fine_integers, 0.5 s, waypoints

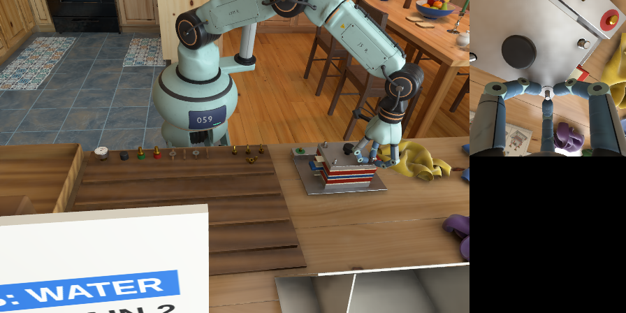R 539 330 98, -1 0 -100, 26 96 0, 22, tips 0 -19 133, 15 9 132, -17 9 132. Base. Camera 1040 -329 681, -70 32 -63, 38 92 5
53896,33046,9788,-4152,-31061,-24,2156,0,-1944,13269,1517,916,13238,-1676,933,13158,0,0,0

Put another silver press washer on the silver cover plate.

53898,33046,10990,-4152,-31061,-24,2958,0,-2317,13264,1964,1128,13239,-1953,1086,13178,-8,1,0
